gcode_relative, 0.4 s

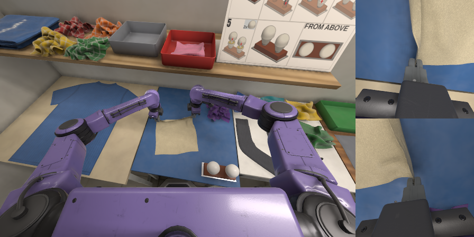R 560 -104 40, 0 0 -100, 100 7 0, 2. L 537 135 28, 0 0 -100, -99 17 0, 2. Base. Head 0 57. Camera 120 0 694, 54 0 -84, 0 -100 0

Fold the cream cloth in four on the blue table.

T1 G91 G1 X-40.1 Y-3.3 Z20.5 A0.0 B0.0 C0.5 S3.4
T2 G91 G1 X-33.1 Y-1.3 Z27.0 A-0.1 B-0.3 C6.3 S4.5
